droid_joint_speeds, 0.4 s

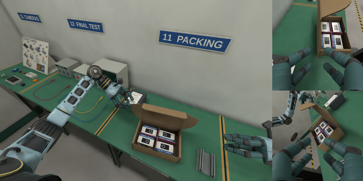R joints 4 57 -4 95 -53 83 -128, 423 -249 197, 3 94 -34, 69 -27 -67, 24, tips 19 -20 131, 19 20 131, -19 19 131, -19 -20 131. L joints 32 38 -15 89 -90 96 -155, 500 194 187, 0 -74 -67, -100 -1 1, 24, tips 19 20 131, 19 -20 131, -19 -20 131, -19 20 131. Torso joints 728. Base. Camera 133 26 635, 70 24 -67, 32 -95 0

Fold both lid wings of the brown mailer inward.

[0.54, -0.11, -0.29, -0.08, -0.49, 0.20, -0.69, 0.79, 0.000, 0.000, 0.000, 0.000, 0.000, 0.000, 0.000, 0.000, 0.000, 0.000, 0.000, 0.000, 0.00, 0.00, 0.00, 0.00, 0.00, 0.00, 0.00, 0.79, 0.000, 0.000, 0.000, 0.000, 0.000, 0.000, 0.000, 0.000, 0.000, 0.000, 0.000, 0.000, 0.000, 0.000, 0.000, 0.000]
